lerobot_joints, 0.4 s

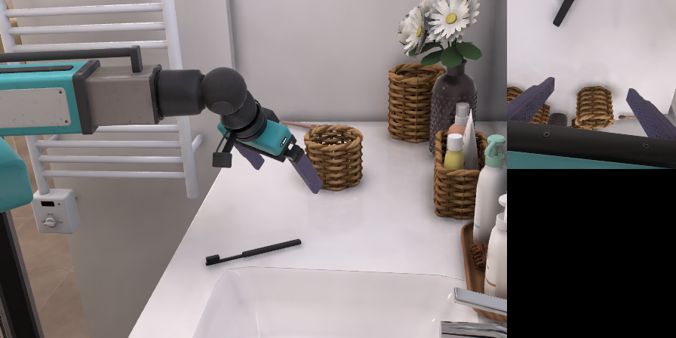R joints -53 89 82 34 -71 124, 352 631 106, -23 57 -79, -96 -25 10, 128. Torso joints 700. Camera 1232 9 613, -77 48 -42, 56 83 -8
{"j1.pos": -52.8, "j2.pos": 89.1, "j3.pos": 81.9, "j4.pos": 33.9, "j5.pos": -71.1, "j6.pos": 123.9, "grip.pos": 100, "t1.pos": 700.2}

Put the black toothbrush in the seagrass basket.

{"j1.pos": -49.8, "j2.pos": 92.9, "j3.pos": 26.3, "j4.pos": 21.2, "j5.pos": -75.9, "j6.pos": 139.0, "grip.pos": 100, "t1.pos": 700.2}
